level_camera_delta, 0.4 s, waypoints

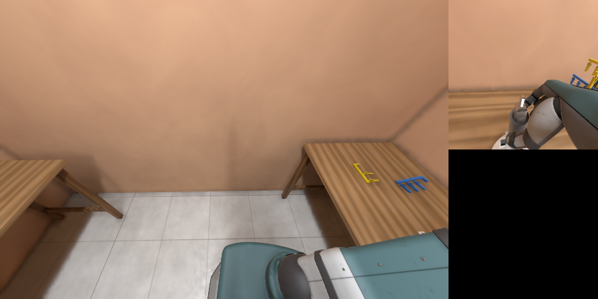R 854 506 96, 27 85 46, 85 1 -52, 33, tips 15 14 124, 15 79 125, 7 44 73. Base. Head 8 46. Camera 719, 0 72 69, 100 0 0

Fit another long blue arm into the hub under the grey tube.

R496487493500500500499t500500500i500501500m499500501 B500500500
